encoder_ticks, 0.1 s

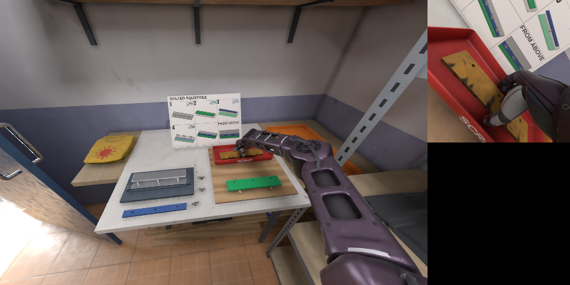R joints 86 29 -117 50 82 -32 26, 690 -239 27, 3 -13 -99, 99 12 1, 66, tips 13 1 104, 17 83 106, 3 77 105, -11 76 102, -23 75 92. Torso joints 675. Base. Camera 137 -14 558, 78 -11 -62, -14 -99 0
3029,2376,713,2615,2982,1686,2342,66,13,1,104,17,83,106,3,77,105,-11,76,102,-23,75,92,675,0,0,2048

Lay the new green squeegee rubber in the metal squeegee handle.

3040,2381,715,2627,2981,1676,2344,63,13,2,104,17,77,106,3,77,105,-10,76,103,-23,77,91,675,0,0,2048
